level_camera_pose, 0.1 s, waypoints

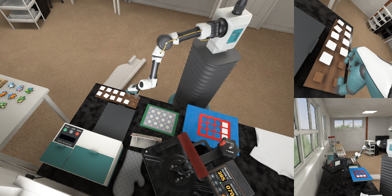R -75 1054 737, 0 100 0, -90 0 44, 26, tips 16 18 106, 17 75 108, 6 44 74, -10 40 66, -21 39 59. Base. Camera 1124, 4 83 56, 100 -4 0
R481763434500600500410500544026t500500500i500500500m500500500r500500500l500500500 B500500500

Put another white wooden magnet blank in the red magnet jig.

R481764434500600500410500544026 B469460528
